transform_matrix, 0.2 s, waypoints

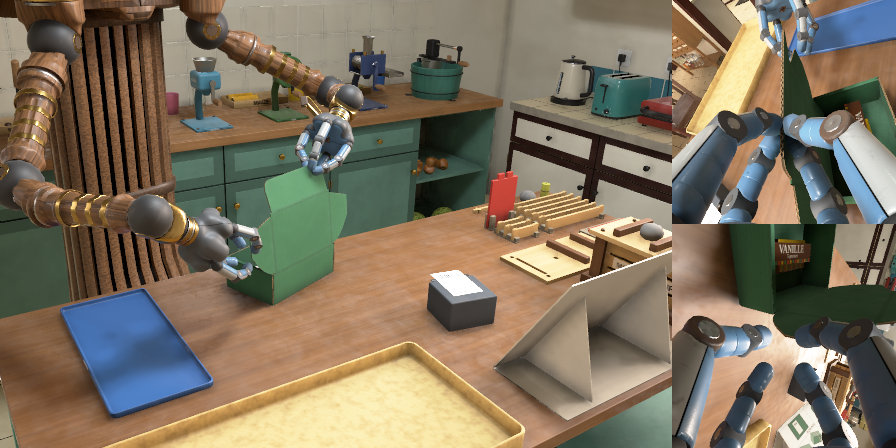R 746 -207 171, -6 82 -58, 67 46 58, 40, tips 0 -30 179, 29 0 179, 0 29 179, -29 0 179. L 687 74 290, 32 -84 -43, -89 -42 16, 1, tips 0 10 178, 12 -1 178, 0 -10 178, -10 2 178. Base. Camera 1764 -1063 807, -61 69 -39, 75 67 2
right matrix: -0.737 0.673 -0.060 0.746 0.352 0.459 0.816 -0.207 0.577 0.580 -0.576 0.171; gripper: 0.040; thumb: 0.000 -0.030 0.179; index: 0.029 0.000 0.179; middle: 0.000 0.029 0.179; ring: -0.029 0.000 0.179
left matrix: 0.318 -0.891 0.324 0.687 -0.330 -0.424 -0.844 0.074 0.889 0.161 -0.428 0.290; gripper: 0.001; thumb: 0.000 0.010 0.178; index: 0.012 -0.001 0.178; middle: 0.000 -0.010 0.178; ring: -0.010 0.002 0.178
base: 0.000 0.000 0.000

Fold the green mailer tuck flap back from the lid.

right matrix: -0.737 0.674 -0.061 0.746 0.353 0.459 0.815 -0.207 0.577 0.579 -0.576 0.170; thumb: 0.000 -0.029 0.179; middle: 0.000 0.030 0.179; ring: -0.030 0.000 0.179
left matrix: 0.167 -0.905 0.391 0.677 -0.338 -0.425 -0.840 0.074 0.926 0.008 -0.376 0.279; gripper: 0.000; thumb: 0.000 -0.017 0.157; index: -0.026 0.003 0.146; middle: -0.003 0.027 0.149; ring: 0.030 0.000 0.146
